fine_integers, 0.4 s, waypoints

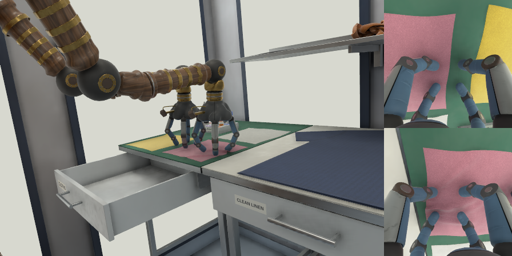R 704 -123 821, 0 10 -99, 71 70 7, 69, tips 0 -43 178, 45 0 179, 0 45 179, -43 0 178. L 716 71 820, 0 10 -99, -71 70 7, 62, tips 0 43 178, 39 0 177, 0 -39 177, -39 0 177. Base. Camera 1 -883 1083, 61 77 -17, 77 -63 -11
70435,-12279,82095,-11886,-28593,-1454,6853,0,-4348,17808,4464,2,17861,2,4465,17865,-4320,15,17815,71642,7075,81980,-11850,28608,1465,6247,0,4282,17828,3924,2,17745,-40,-3924,17744,-3932,26,17744,0,0,0

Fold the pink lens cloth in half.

70435,-12322,81962,-11887,-28587,-1459,7374,0,-4717,17982,4469,2,17868,2,4469,17874,-4673,13,17927,71688,7110,82041,-11853,28606,1460,7460,0,4616,17948,4793,2,17920,67,-4774,17931,-4580,25,17915,-3,-4,2
